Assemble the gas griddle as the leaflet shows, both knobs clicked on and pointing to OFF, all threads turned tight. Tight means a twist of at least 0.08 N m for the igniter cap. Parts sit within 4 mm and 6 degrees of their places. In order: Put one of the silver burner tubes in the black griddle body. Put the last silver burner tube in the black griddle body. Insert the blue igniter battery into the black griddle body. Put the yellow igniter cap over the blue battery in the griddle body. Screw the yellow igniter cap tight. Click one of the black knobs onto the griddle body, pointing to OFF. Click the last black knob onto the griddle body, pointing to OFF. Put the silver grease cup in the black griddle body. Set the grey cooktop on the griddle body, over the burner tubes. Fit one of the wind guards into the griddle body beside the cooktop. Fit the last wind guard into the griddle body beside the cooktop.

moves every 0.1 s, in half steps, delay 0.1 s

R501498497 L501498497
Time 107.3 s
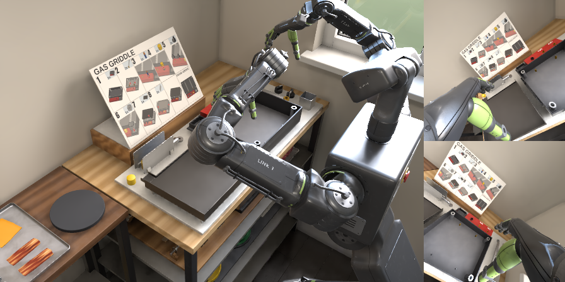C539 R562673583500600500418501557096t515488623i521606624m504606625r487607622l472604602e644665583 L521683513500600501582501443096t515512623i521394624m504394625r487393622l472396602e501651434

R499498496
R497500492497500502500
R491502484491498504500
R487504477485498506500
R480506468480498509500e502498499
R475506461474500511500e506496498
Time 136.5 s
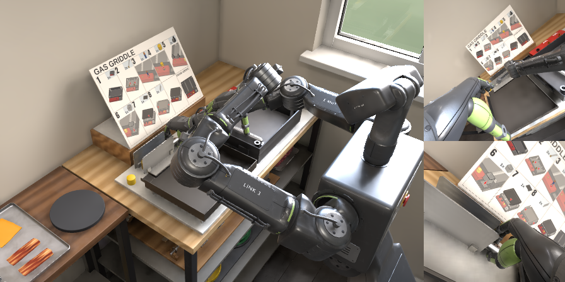C539 R468753556481597516421475557019t515529625i524563626m506563626r490540566l479539560e569686539 L515683495500600501581500441096t515512623i521394624m504394625r487393622l472396602e493651416

Rt502518494i498491496m500493496r500500497l500500497
Rt503523492i498488496m499490496
Rr500500497l501500497
Rr500500497
Rm500491496r500500497l501501498
Rr500500497l500500498
hold
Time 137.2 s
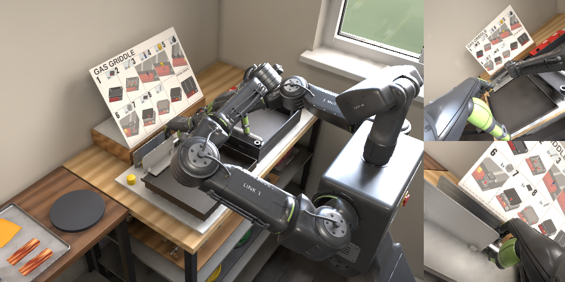C539 R468754556481597516421475557016t515531624i523562626m506562625r490540560l479539555e569686539 L515683494500600501581500441096t515512623i521394624m504394625r487393622l472396602e493651416

Rt502522492r500501497l500500498
R503496501
hold
Rr499501499l500501499
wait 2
R506482501r500501499l500501499
R508470504
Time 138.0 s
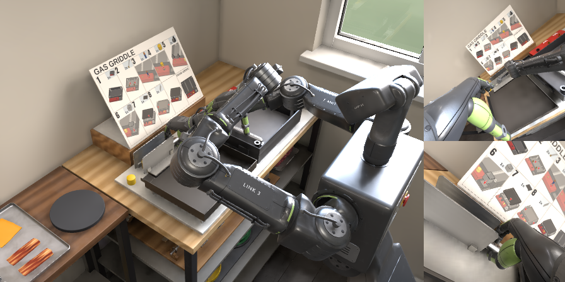C539 R468753556481597516421475557016t514531624i523562626m506562625r490542557l478540552e569686539 L515683495500600501581500441096t515512623i521394624m504394625r487393622l472396602e493651416

R512464511e508476509 Le498504501
R514466513
R508476509
hold
R503496498498500501500
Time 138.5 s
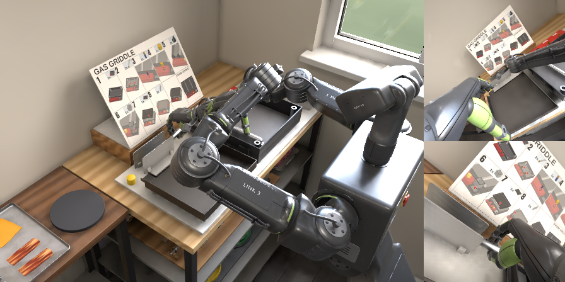C539 R470746559481597516422475557016t514531624i523562626m506562625r490542556l478541551e571681541 L515683495500600501581500441096t515512623i521394624m504394625r487393622l472396602e493651416

hold
hold
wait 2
R511494509503502498500
R520488522504502495500
R527488528502502496500t504521493r500501500l500501500
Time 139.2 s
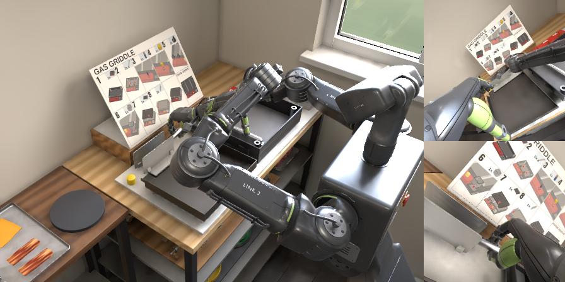C539 R471746560482597517422476557016t514531624i523562626m506562625r490542556l478541551e572680542 L515683494500600501581500441096t515512623i521394624m504394625r487393622l472396602e493651416

R528492529502504499500
R528496529
R525498526498502501500
R517502515497502502500
R509504506495500503500e505500504
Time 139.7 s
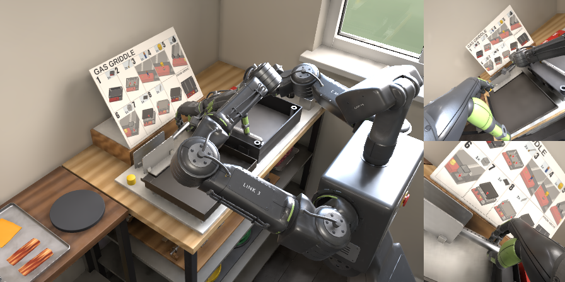C539 R478745568483597517423476559016t514531624i524562626m506562625r490543556l478542551e578679547 L515683495500600501581500441096t515512623i521394624m504394625r487393622l472396602e493651416

R503502501
hold
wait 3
Rt502510497i499494498m500495498
Rt500499500i500499500m500499500
Rt500498500i500502500m500502500
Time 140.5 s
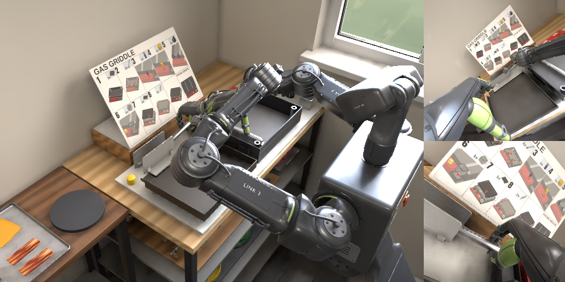C539 R478746568482597516423476559015t514532624i524562626m506562625r490543556l478542551e578679548 L515683495500600501581500441096t515512623i521394624m504394625r487393622l472396602e493651416

R503500498t500496500i500504500m500504500
Ri500504500m500505500
Ri500505500m500503500r500499501l500499501
R502496499i500503499r500500503l500500503
Rm500501500r500499504l500499504
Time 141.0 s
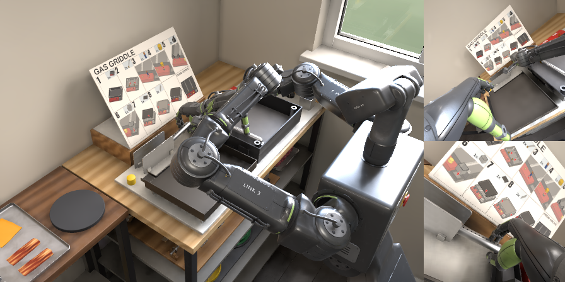C539 R478746568482597516423476559025t514527624i524567626m506567625r490543556l478542551e579679548 L515683495500600501581500441096t515512623i521394624m504394625r487393622l472396602e493651416

R498488494t501499501i500499500r500499503l501498506
R493474486501500497500r500497504
R481472472502500492500i500499500r500498504l500500502
R468484457503502486500r500498503l500500502
R459494448503502483500r500500502
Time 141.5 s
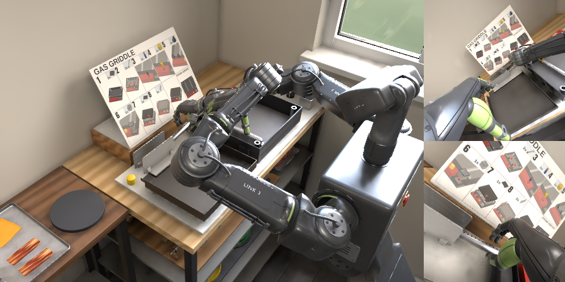C539 R476743566485598516423478559027t515526625i524567625m506568625r490540563l478540558e576677545 L515683495500600500581500441096t515512623i521394624m504394625r487393622l472396602e493651416

R463498450501502484500r500500502l501499502
R475498464502500489500l501499501
R491496484r500501501
hold
hold
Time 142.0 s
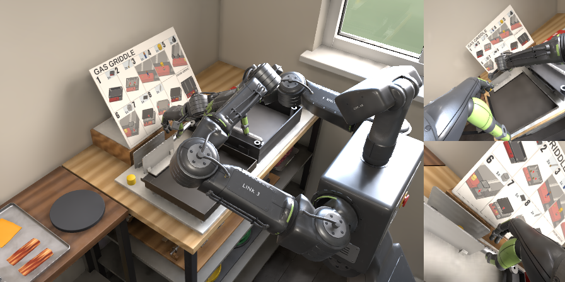C539 R468742556497598518421487560027t515526625i524567625m506568625r490540566l479539560e565679534 L514683494500600501581500441096t515512623i521394624m504394625r487393622l472396602e493651416

hold
hold
hold
R503512498499500503500
R505526497502500506500
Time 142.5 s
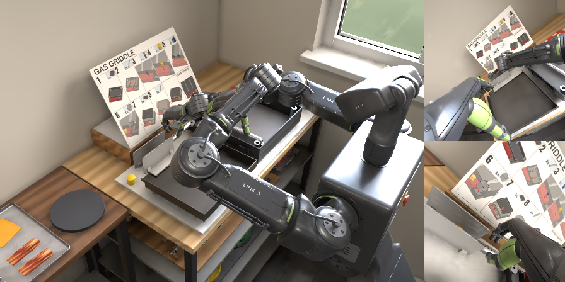C539 R468742556496598518421486560027t515526625i524567625m506568625r490540566l479539560e565679534 L515683494500600501581500441096t515512623i521394624m504394625r487393622l472396602e493651416

R505528497e499514498
R503522498e494508492
R502510499e495508493
hold
hold
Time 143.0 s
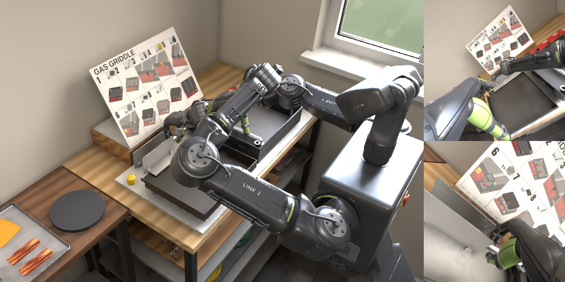C539 R468748556494598518421484560027t515526625i524567625m506568625r490540566l479539560e565682534 L515683494500600501581500441096t515512623i521394624m504394625r487393622l472396602e493651416

Rt500506499i500496500m500496500
hold
Rt500505500i500496500m500496500
Rt500499500i500501500m500496500
Rt500502500i500499500m500499500
Rt501509497i499496499m500497498r500500498l500500498
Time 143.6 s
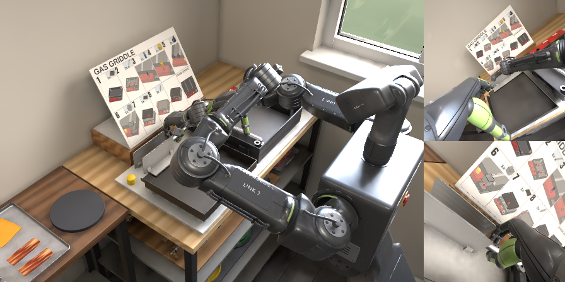C539 R468748556494598518421484560020t515529625i524565625m506564625r490540566l479539560e565682534 L515683494500600501581500441096t515512623i521394624m504394625r487393622l472396602e493651416

Rt502516495i499493498m500495497r500500497
Rt502516495i499493498m499493497l501500497
Rt501515495i499492497m499492497r500500497
Ri499492498r500500497l501501497
Rr500500497
Rr500500497l500500498
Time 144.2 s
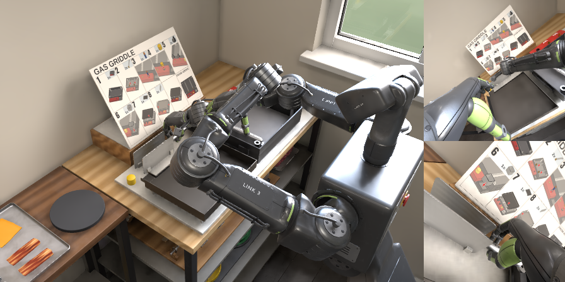C539 R468748556494598518421484560017t515531624i523563625m506563625r490540561l479539556e565682534 L515683495500600501581500441096t515512623i521394624m504394625r487393622l472396602e493651416

Rr500500497l500500498
R502494499
R503472498r499501498l500501498
R504444499
R506416501
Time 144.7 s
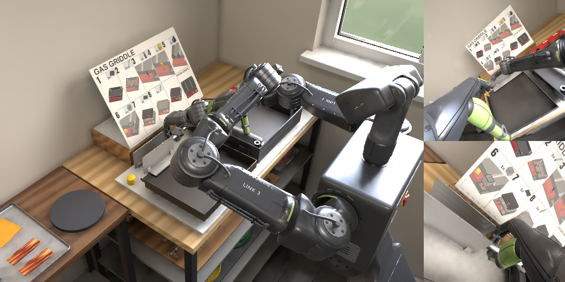C539 R468746556494598518421484560017t515531624i523563625m506563625r490540558l479540553e565681534 L514683495500600501581500441096t515512623i521394624m504394625r487393622l472396602e493651416

R507400500r500501499l500501499e508446502
R518392505498506501500
R531396510499516503500
R553412520499526503500m500493498r500502499
R572426530499536506500
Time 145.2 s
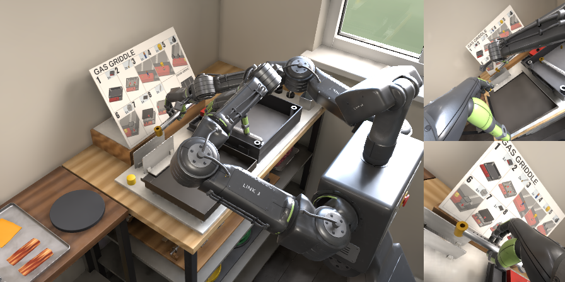C539 R471721557493598518425483564017t515531624i523563625m506563625r490542556l478541551e570666537 L515683494500600501581500441096t515512623i521394624m504394625r487393622l472396602e493651416

R588450539499544506500e547456526
R597472542499550506500e547466526
R600490543498552508500e545478527
R600500545498552508500e544486525
R601504544499552506500e542494525
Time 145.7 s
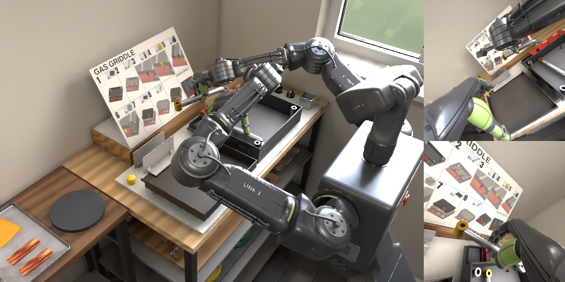C539 R495709567495598520459480589017t515532624i523563625m506563625r490543556l478541551e584655545 L515683495500600501581500441096t515512623i521394624m504394625r487393622l472396602e493651416

R601504544499554506500e540496523
R600504543499554506500e539498521
R600504543497554507500e542502522
R600506543498552508500e542506522
R600512543500552507500e541510520
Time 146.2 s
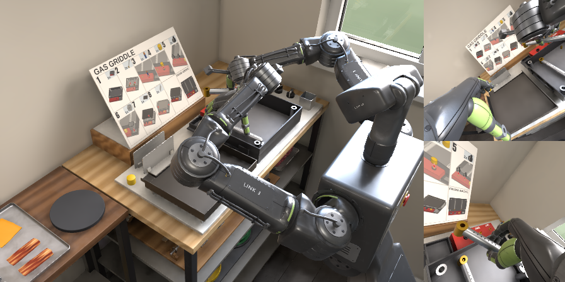C539 R522711580498598520508480598017t515532624i523563625m506563625r490543556l478541551e597653552 L515683495500600501581500441096t515512623i521394624m504394625r487393622l472396602e493651416

R596526540499550506500e536516521
R586542536499546506500e531524520
R569556530498538504500
R551568521499528503500
R532574512501518502500
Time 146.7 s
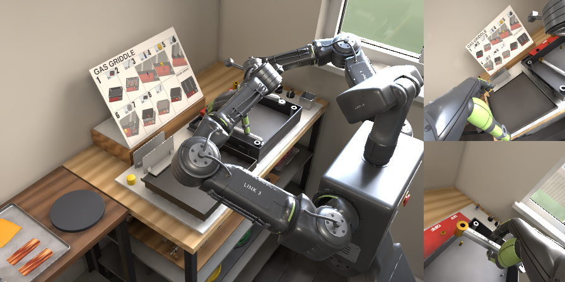C539 R546720590500598520550483585017t515532624i523563625m506563625r490543556l478541551e608658558 L515683495500600501581500441096t515512623i521394624m504394625r487393622l472396602e493651416

R521578505500510500500
R511570502e486532505
R504556499500502500500e484524501
R501528497e488516501
Re496508501
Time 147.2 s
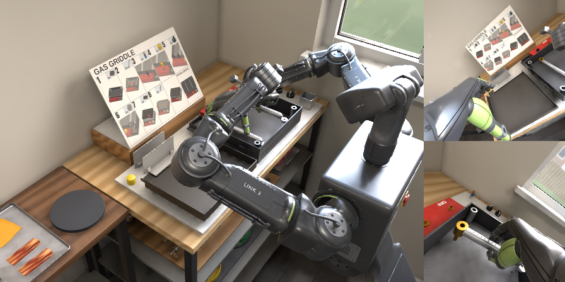C539 R552740593502598520558483580017t515532624i523563625m506564625r490543556l478541551e606667560 L515683495500600500581500441096t515512623i521394624m504394625r487393622l472396602e493651416

hold
hold
hold
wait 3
R499496496
hold
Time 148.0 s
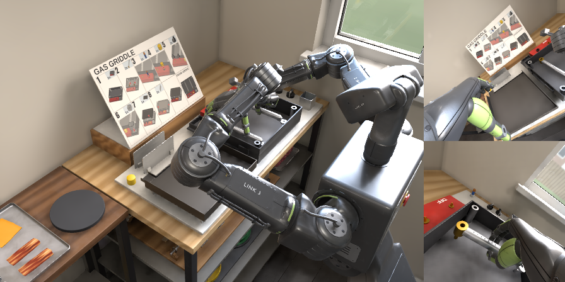C539 R552742593502598520558483580017t515532624i523563625m506564625r490543556l478541551e606668560 L515683495500600500581500441096t515512623i521394624m504394625r487393622l472396602e493651416

R499496496
hold
hold
R497496495500502500500
R495498493499504498500
R497504495
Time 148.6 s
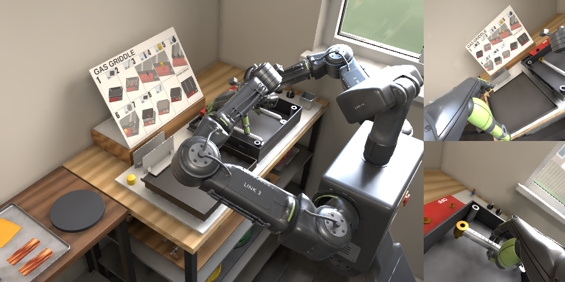C539 R551742592502598519559483579017t515532624i523563625m506564625r490543556l478541551e606668560 L515683495500600500581500441096t515512623i521394624m504394625r487393622l472396602e493651416

R498510497
R501516497
R501518497
R501518497t500514496m500492496
R501516497
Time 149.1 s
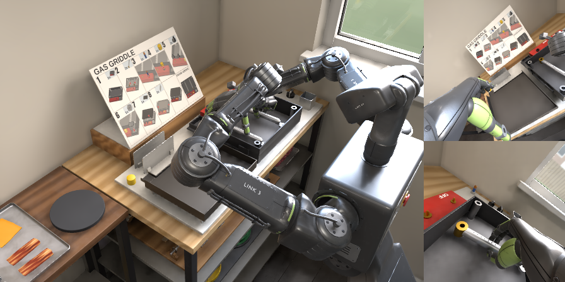C539 R551746592503598519559483579017t515532624i523563625m506564625r490543556l478541551e604671560 L515683495500600500581500441096t515512623i521394624m504394625r487393622l472396602e493651416

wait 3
R501498497
hold
hold
Rt500508498i500496499m500496499
Rt500499500i500499500m500499500
Rt500498500i500502500m500502500
R501500497t500497500i500504500m500503500
Ri500503500
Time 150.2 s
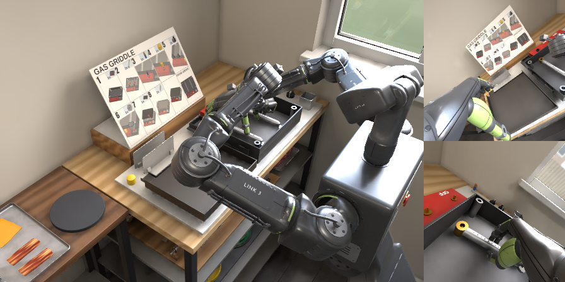C539 R551748592503598519559483579020t515529624i524564625m507564625r490543556l478541551e603672560 L515683495500600501581500441096t515512623i521394624m504394625r487393622l472396602e493651416

hold
Rt500499500i500501500m500501500r500499502l500499504
Rt500498500r500498506l500499503
R501484497r500498504l501498506e498486497
R501462497m499501500r500499506l501499504
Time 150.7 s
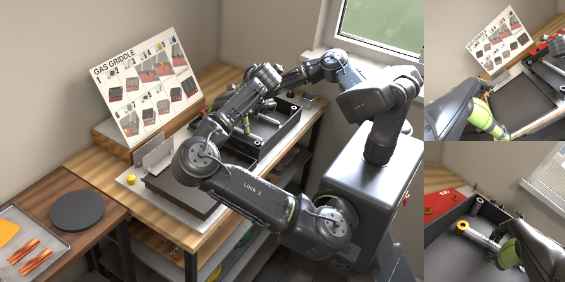C539 R551749592503598519559483579025t515527624i524567625m507567625r490542558l478541554e603672560 L515683495500600500581500441096t515512623i521394624m504394625r487393622l472396602e493651416

R501440504500498500500r500499505l501499504
R504424519497492499500l500500502
R508426543493482500500r500500502
R509446569490470500500l500500501
R509466576490468500500e544508511
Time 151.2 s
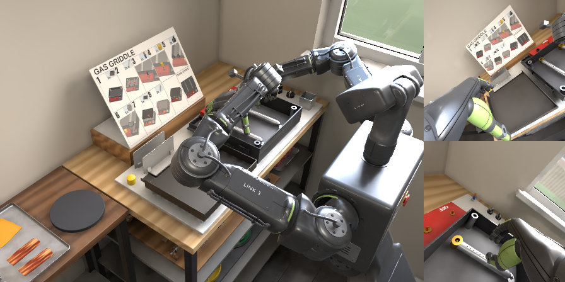C539 R551733597501599516554485583027t514526624i524567625m506568625r490540565l479539559e609665560 L515683495500600501581500441096t515512623i521394624m504394625r487393622l472396602e493651416

R507480566491472501500
R505490543496482501500
hold
R499496498500498500500
hold
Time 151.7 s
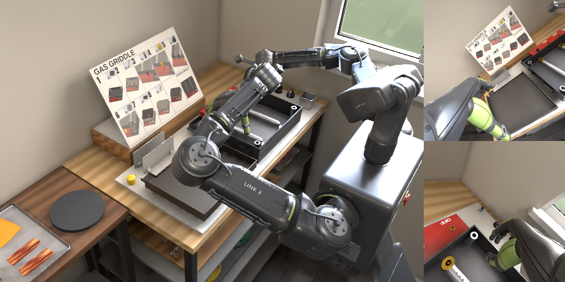C539 R553729612499600509535492593027t514526624i524568625m506568625r490540566l479539560e617666562 L515683495500600500581500441096t515512623i521394624m504394625r487393622l472396602e493651416

hold
B502497500
B509488501
B519476502
B527465502
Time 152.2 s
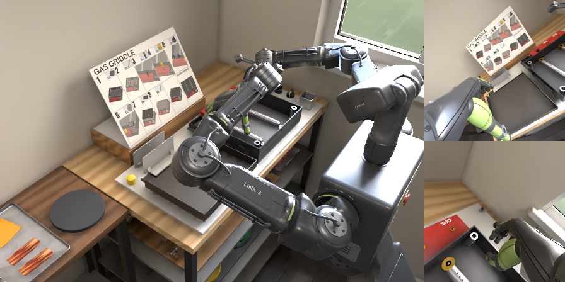C539 R553728613499600510535491593027t514526624i524568625m506568625r490540566l479539560e617666564 L515683496500600501581501441096t515512623i521394624m504394625r487393622l472396602e493651419

B532459502
B534456502
B532459502
B526466502
B517477501
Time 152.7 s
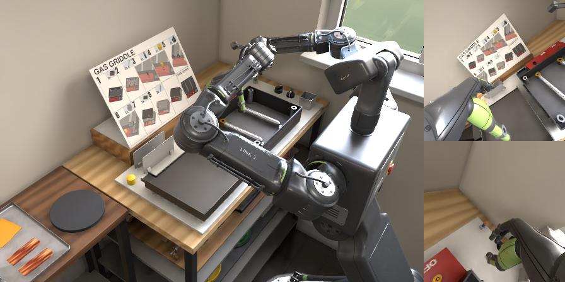C539 R550730642499600509534492594027t514526624i524568625m506568625r490540566l479539560e615666592 L513684525500600500581500441096t515512623i521394624m504394625r487393622l472396602e492651445

B508490500
hold
hold
hold
hold
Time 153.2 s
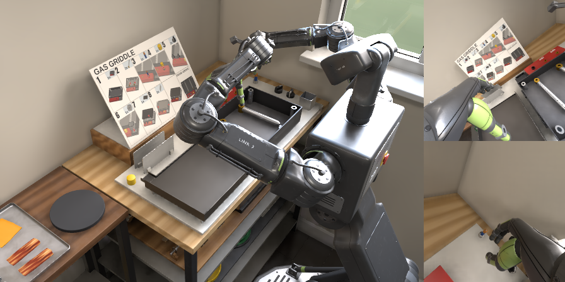C539 R550728647499600510534491594027t514526624i524568625m506568625r490540566l479539560e615666599 L513683530500600501581501442096t515512623i521394624m504394625r487393622l472396602e491651451

hold
hold
R502496496
hold
hold
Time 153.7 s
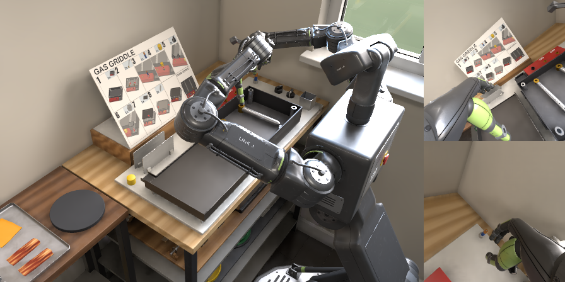C539 R550729649499600509534492594027t514526624i524568625m506568625r490540566l479539560e615666599 L513683532500600500581500442096t515512623i521394624m504394625r487393622l472396602e492651453

R504502519497492499500
R509510548493482497500
R513516571491472497500
R513518581491468497500
R512524567493474497500
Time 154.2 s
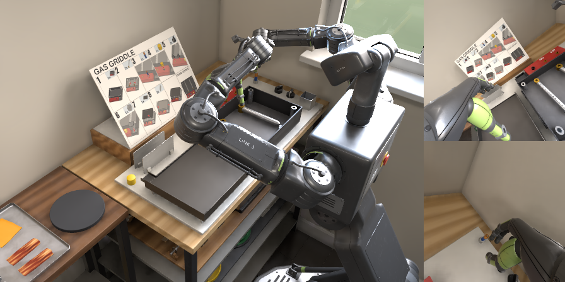C539 R551731658500600504522496597027t514526624i524568625m506568625r490540566l479539560e616669600 L513683531500600501581500442096t515512623i521394624m504394625r487393622l472396602e492651453

R507524539496482498500
R503514515497490499500
hold
hold
hold
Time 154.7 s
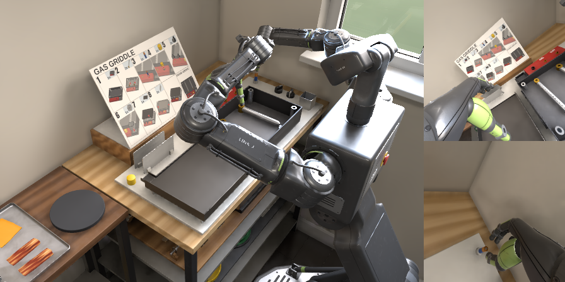C539 R553736668501600499507501600027t514526624i524568625m506568625r490540566l479539560e614674601 L513683531500600501581500442096t515512623i521394624m504394625r487393622l472396602e492651452

hold
hold
R501518497
R503538498e490512500
R502540499
R501528497
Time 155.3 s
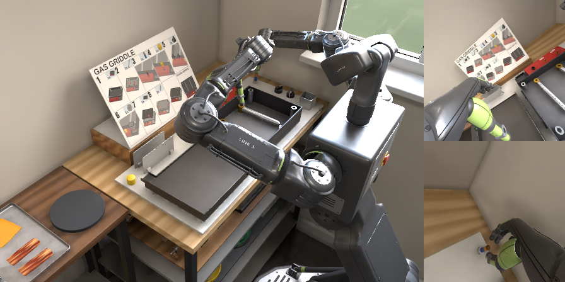C539 R553741668501600499508501600027t514526624i524568625m506568625r490540566l479539560e614675601 L513683531500600501581500442096t515512623i521394624m504394625r487393622l472396602e492651452

R499516496
hold
hold
Rt501504500i500495500m500496500
hold
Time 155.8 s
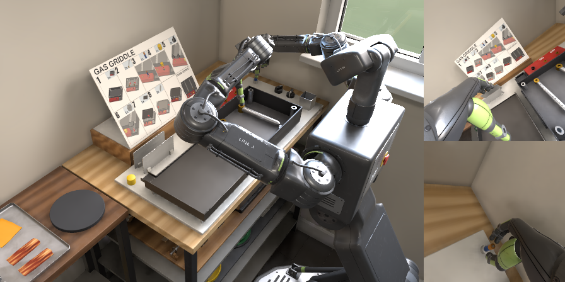C539 R553746668501600499508501600027t514526624i524567625m506568625r490540566l479539560e613677601 L513683531500600500581500442096t515512623i521394624m504394625r487393622l472396602e492651452

Rt500504500i500495500m500496500
Rt500503500i500495500m500496500
R502496496t500503500i500495500m500496500
Rt500503500i500494500m500496500
Rt500503500i500494500m500496500
